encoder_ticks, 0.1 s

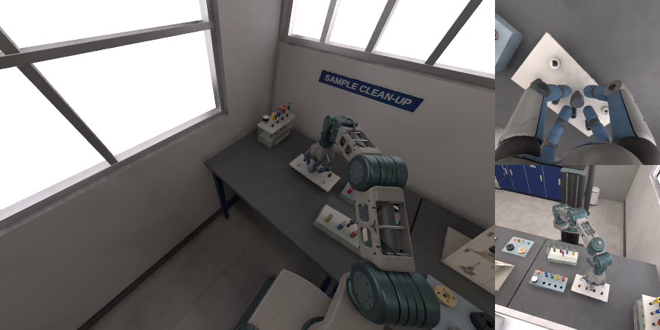R joints 0 -38 55 53 0 72 -46, 633 324 85, 0 0 -100, 9 100 0, 38, tips 0 -28 157, 28 0 157, 0 28 157, -28 0 157. Torso joints 584. Base. Camera -2 216 733, 49 44 -76, 67 -74 0
2043,1616,2668,2650,2051,2871,1520,38,0,-28,157,28,0,157,0,28,157,-28,0,157,584,0,0,2048

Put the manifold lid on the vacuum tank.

2044,1614,2670,2653,2050,2867,1520,38,0,-28,157,28,0,157,0,29,157,-28,0,157,584,0,0,2048
